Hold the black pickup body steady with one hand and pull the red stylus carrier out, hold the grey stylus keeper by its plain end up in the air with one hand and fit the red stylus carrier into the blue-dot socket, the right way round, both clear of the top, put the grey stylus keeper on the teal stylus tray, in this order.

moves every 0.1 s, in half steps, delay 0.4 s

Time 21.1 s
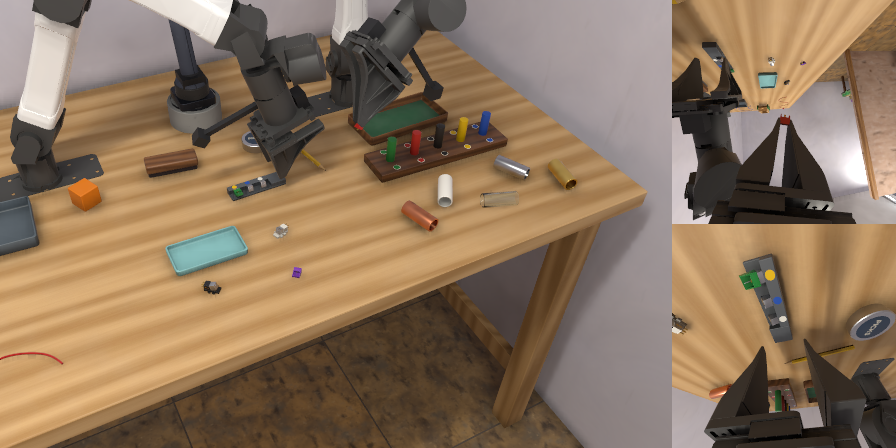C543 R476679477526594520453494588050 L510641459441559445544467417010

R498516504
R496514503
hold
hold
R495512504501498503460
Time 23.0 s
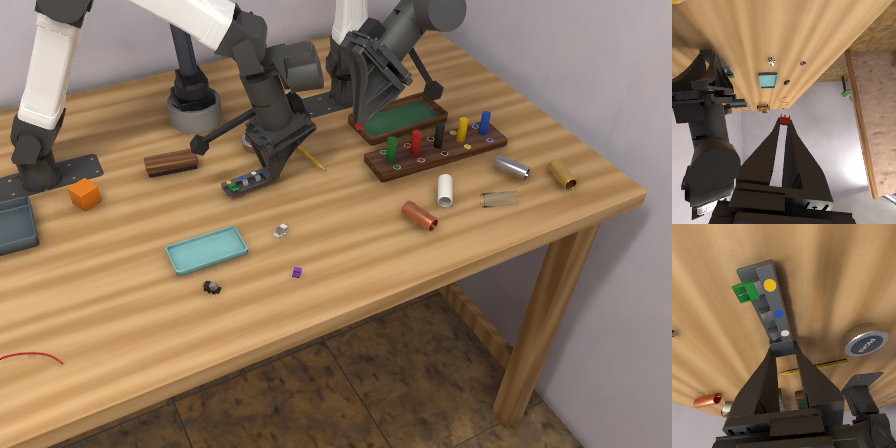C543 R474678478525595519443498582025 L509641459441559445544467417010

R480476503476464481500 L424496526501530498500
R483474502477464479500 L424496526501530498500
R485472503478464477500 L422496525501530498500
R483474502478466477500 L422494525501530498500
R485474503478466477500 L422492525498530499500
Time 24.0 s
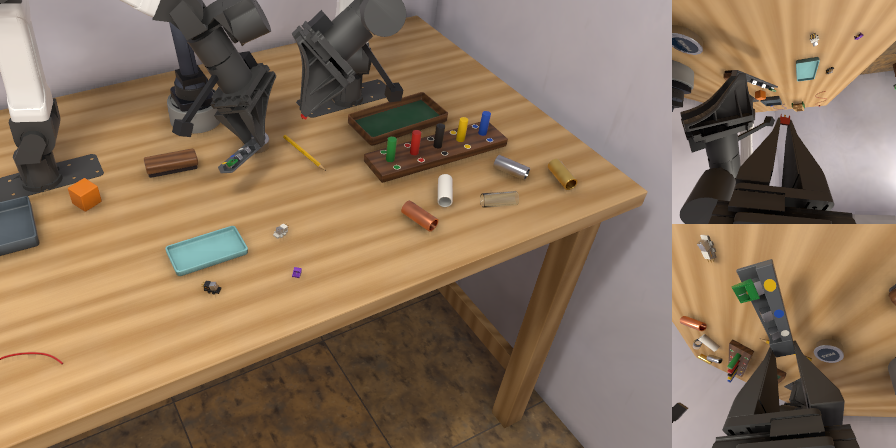C543 R467667479545589509417538540025 L484641466428561469514469406010

R484476505478466477500 L434510515502524496500
R484478505477466479500 L447514506502518496500
R487482504480470483500 L464514499499510497500
R489484503483474485500 L478512495
R493488501487482486500 L488510494498502499500
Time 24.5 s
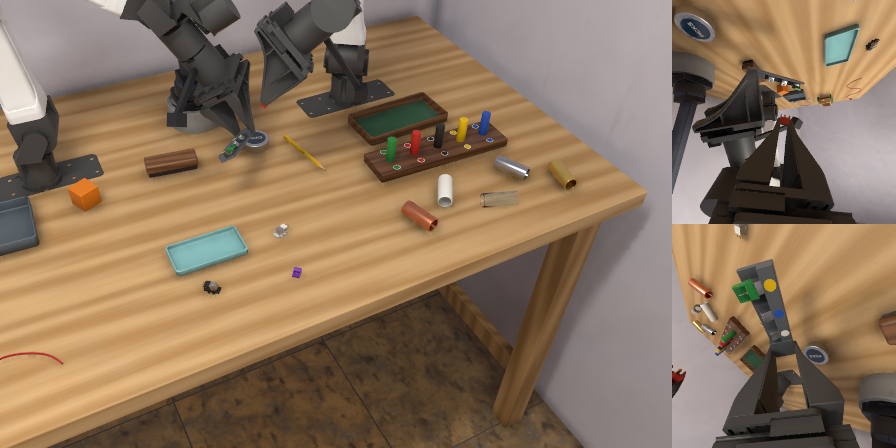C543 R463663481556582508418556510025 L467640471423562486493470405010

R496490500489488490500
L497514501
hold
R500494500498498495500
hold
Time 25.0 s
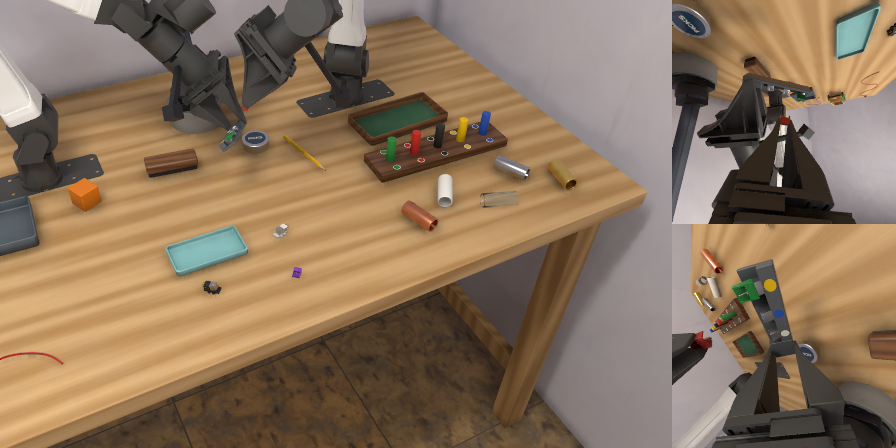C543 R461661481561579509422562493025 L463641470423562487490468406010

hold
L495510502498498499500
L490510502494496499500
L485514503491494500500
L483516502489494499500
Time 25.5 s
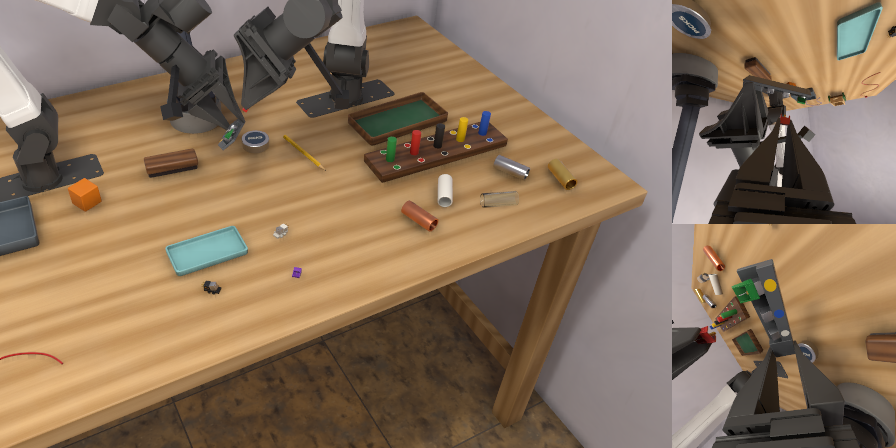C543 R461661481562578509422562491025 L463641470423562487490468406010

L482522500494494499500
L486526497498496499500
L490522497501498498500
L494516499
L496514500
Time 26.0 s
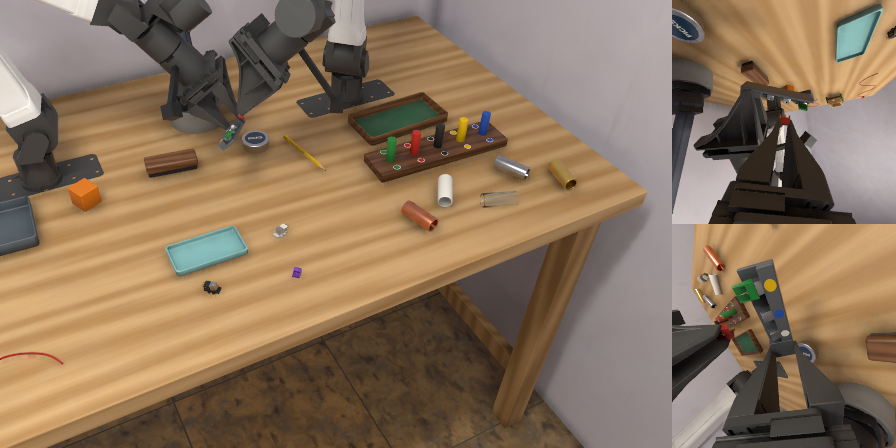C543 R461661481562578509422562491025 L460645470424562482493464407010

L497516501
hold
hold
L498510499
hold
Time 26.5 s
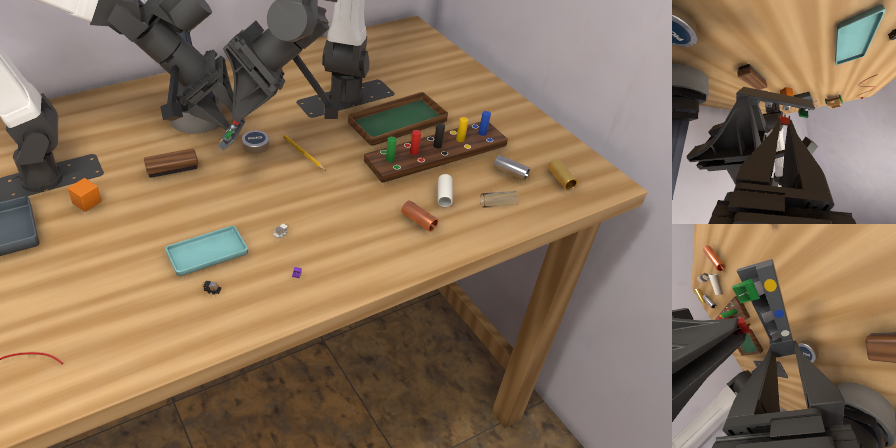C543 R461661481562578509422562491025 L459647470424562482493464407010

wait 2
L496508498
L495510497500498500500
L493510496
L495512497
L494510499
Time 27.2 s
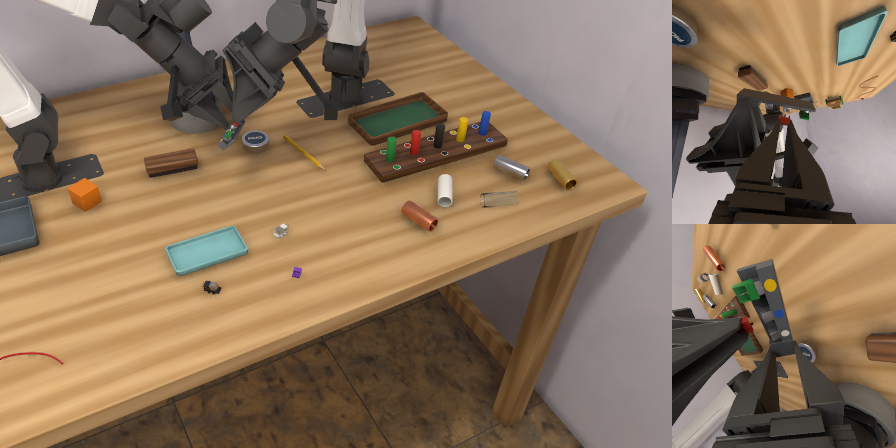C543 R461661481562578509422562491025 L459647470424562482493464407010

L496512500503500499500
hold
hold
hold
hold
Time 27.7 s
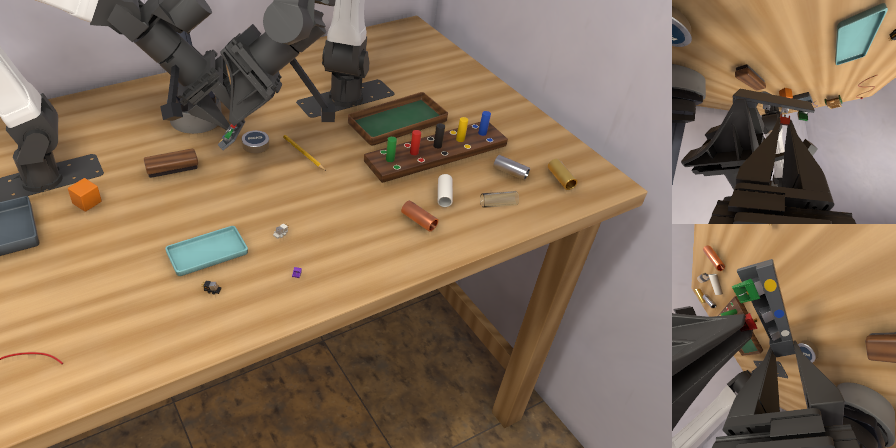C543 R461661481562578509422562491025 L458648469423561481494463407010

hold
L497510501
L496512500
L496514500
L496514500
L496516500
R504494502 L494516499
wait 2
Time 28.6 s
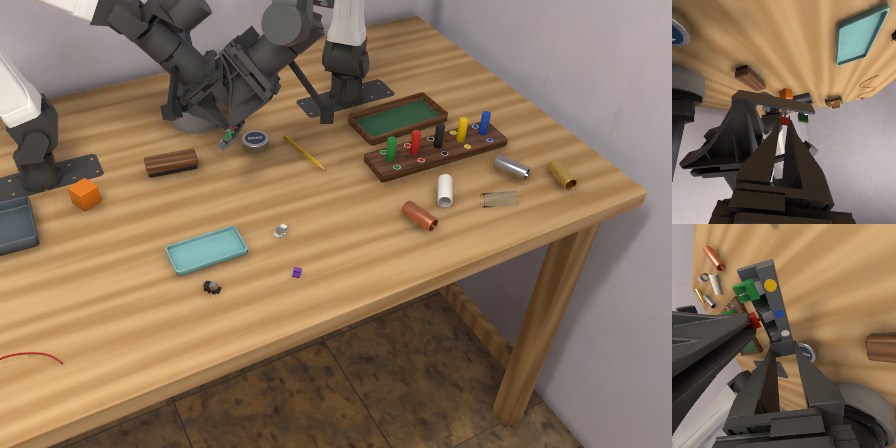C543 R460661481562578509422562491025 L457649469423561481494464407010

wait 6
R510488503 L496518500
R514482503500498491500 L494522499
R527468505501498485500 L495526502504500497500
R538452509500496478500 L498528504505500496500
R548438511500494470500 L499532506507500495500
R559424513501494464500 L501536507508500493500
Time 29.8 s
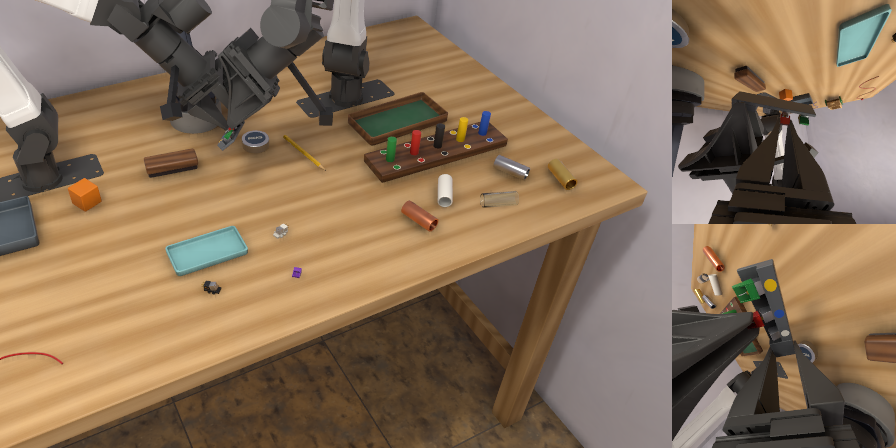C543 R460661481561579509422562491025 L456649469423561481494463407010

R565412514499492459500 L500538509510500494500
R569404515498492456500 L502540510511500492500
R573396515499492454500 L501542512
R577390517499490450500 L501544512
R577388517
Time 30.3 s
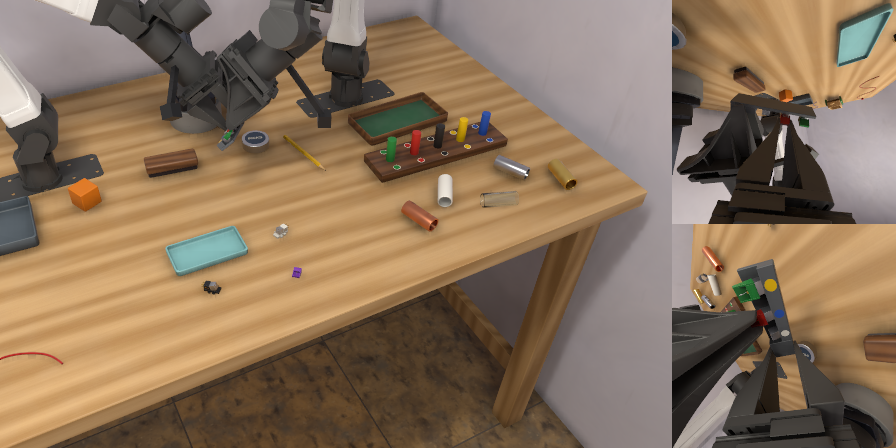C543 R461661481562578509423563492025 L456650468423561481494463407010

hold
hold
R561414513500492462500 L500528509509500496500
R543442509500496473500 L500516504505500498500
R524468506500498487500 L499506502503500499500
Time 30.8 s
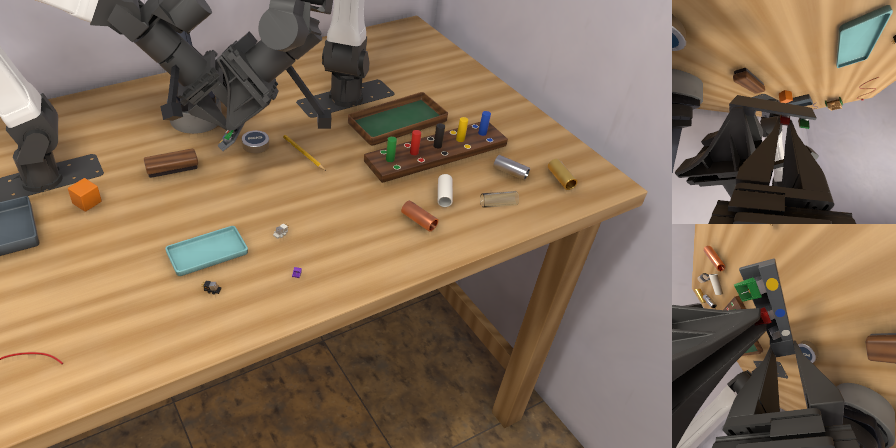C543 R461661481562578509422562492025 L456650468423561481494463407010

R506490501500500496500 L498498499500500500500
R498502499501502503500 L498494499499500502500
R492510498502502505500 L496492498
R489512499501502507500 L496490498496502503500
R491510500 L496492498
R500500500502500501500 L496496500499502502500
R508490502500500496500 L497500501
R511488506501498494500
R510488503 L497500501500502500500
hold
L497500501
hold
hold
L497500501500500500510
L497500501500500500509
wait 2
L502490501499502502500
L509476500496502503500
L519460503
L534446504494498503500
L556440500494492503530
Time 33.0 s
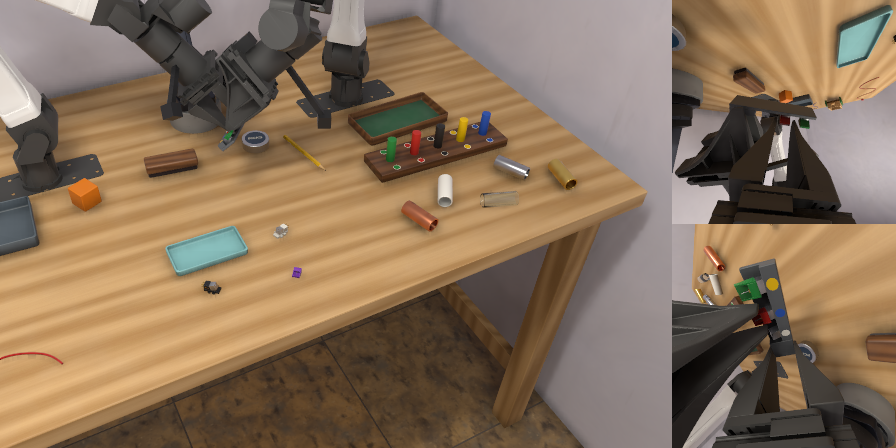C543 R461661481562578509422562492025 L456650468423561481494463407019

L580442494495484502500
L588450487497480501500
L580458485497482501500
L556468488496486503500
hold
